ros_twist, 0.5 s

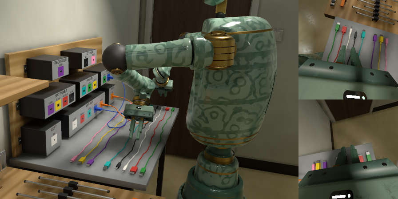R 329 -415 81, 1 -67 -74, -100 -1 -1, 16. L 326 206 81, -3 67 -74, 100 4 -1, 16. Base. Camera 76 1180 531, 20 -94 -29, -97 -22 7

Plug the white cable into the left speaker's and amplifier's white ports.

right_twist: {linear: {x: 0.000, y: 0.001, z: 0.000}, angular: {x: 0.00, y: 0.00, z: 0.00}}
right_gripper: {position: 0.016}
left_twist: {linear: {x: 0.000, y: 0.001, z: 0.000}, angular: {x: -0.01, y: 0.00, z: 0.00}}
left_gripper: {position: 0.016}
cmd_vel: {linear: {x: 0.000, y: 0.142}, angular: {z: 0.011}}
